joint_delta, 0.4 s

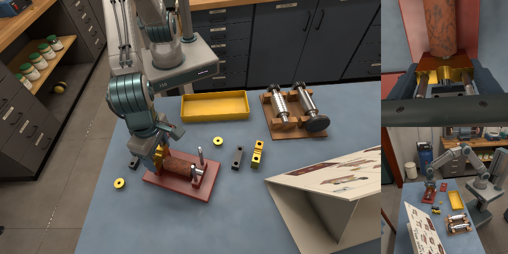R joints 22 37 10 82 -7 61 -61, 623 -162 74, 1 -1 -100, 76 -65 1, 72. Torso joints 459. Camera 947 -119 548, -62 11 -77, 32 94 -12

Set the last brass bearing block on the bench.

R501486502485503529498490
